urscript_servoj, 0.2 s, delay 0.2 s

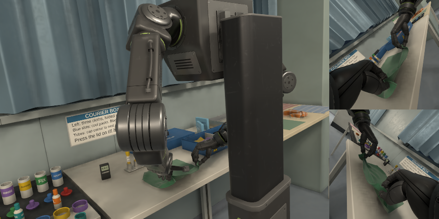R joints -20 45 -61 110 -71 -23 87, 194 -74 49, 25 23 -94, 69 64 34, 0, tips 14 39 101, 18 50 105, 3 52 105, -11 46 102, -23 47 92. L joints -40 34 -31 110 -14 -2 17, 194 97 50, 25 -24 -94, -69 64 -34, 0, tips 12 -36 103, 18 -47 106, 3 -43 104, -10 -40 102, -23 -42 92. Torso joints 912. Base. Camera -464 632 473, 76 -63 -19, -65 -75 -10
servoj([-0.3419, 0.7923, -1.0640, 1.9139, -1.2409, -0.3946, 1.5133]) # right
rq_move(255) # right
set_thumb([0.014, 0.039, 0.101]) # right
set_index([0.018, 0.050, 0.105]) # right
set_middle([0.003, 0.052, 0.105]) # right
set_ring([-0.011, 0.046, 0.102]) # right
set_little([-0.023, 0.047, 0.092]) # right
servoj([-0.6969, 0.6011, -0.5437, 1.9200, -0.2412, -0.0397, 0.2951]) # left
rq_move(255) # left
set_thumb([0.012, -0.036, 0.103]) # left
set_index([0.018, -0.047, 0.106]) # left
set_middle([0.003, -0.043, 0.104]) # left
set_ring([-0.010, -0.040, 0.102]) # left
set_little([-0.023, -0.042, 0.092]) # left
set_torso([0.912])
set_base([0.000, 0.000, 0.0000])

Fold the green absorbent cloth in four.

servoj([-0.3373, 0.7931, -1.0629, 1.9125, -1.2337, -0.3920, 1.5099]) # right
set_thumb([0.015, 0.050, 0.096]) # right
set_index([0.017, 0.039, 0.101]) # right
set_middle([0.004, 0.046, 0.103]) # right
servoj([-0.6912, 0.6037, -0.5462, 1.9195, -0.2381, -0.0425, 0.2968]) # left
set_thumb([0.013, -0.042, 0.101]) # left
set_index([0.017, -0.041, 0.104]) # left
set_base([0.000, 0.000, -0.0001])
